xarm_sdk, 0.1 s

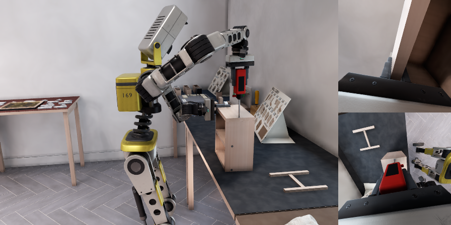R 437 -146 1217, 1 0 -100, -98 -18 -1, 42. L 419 59 1052, 100 8 0, 0 0 -100, 16. Base. Camera 192 -1452 1432, -5 97 -25, 100 4 -3
right.set_servo_cartesian([436.7, -145.9, 1217.4, -179.3, 0.0, -79.6])
right.set_gripper_position(323)
left.set_servo_cartesian([418.8, 59.4, 1052.4, -90.0, -0.1, -85.7])
left.set_gripper_position(123)
base.move(0.0, 0.0, 0.0)

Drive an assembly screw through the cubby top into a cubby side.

right.set_servo_cartesian([437.5, -146.7, 1206.4, -179.8, 0.2, -82.0])
right.set_gripper_position(247)
left.set_servo_cartesian([417.8, 59.1, 1049.3, -90.0, -0.2, -85.3])
left.set_gripper_position(0)
base.move(-0.3, 0.0, 0.0)
